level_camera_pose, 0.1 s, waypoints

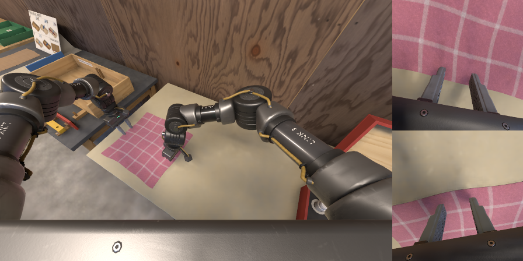R -113 650 324, -18 98 10, -51 0 -86, 40. L -383 650 479, 18 98 -10, -50 0 -86, 40. Base. Head 0 54. Camera 680, 0 81 59, 100 0 0
R472662331482598510449500414040 L404663370518598490450500414040 B500500500 E500500

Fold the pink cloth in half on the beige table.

R472666331482598510450500414040 L404667370518598490450500413040 E501498
